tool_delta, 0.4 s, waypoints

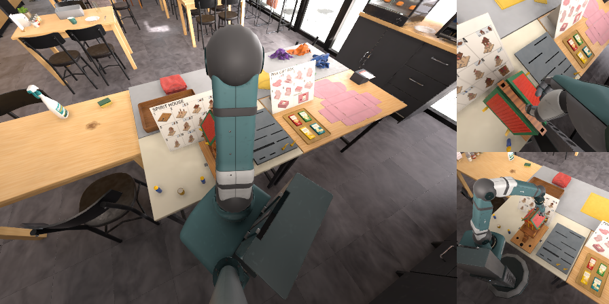R -44 548 576, -51 80 -33, 67 60 42, 12, tips 18 49 121, 23 75 96, 5 77 101. Base. Head -51 58. Camera 864, 0 85 53, 100 0 0

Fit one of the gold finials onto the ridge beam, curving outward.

R500500499500500500494t523508497i500496504m500496505 B500500500 E500500
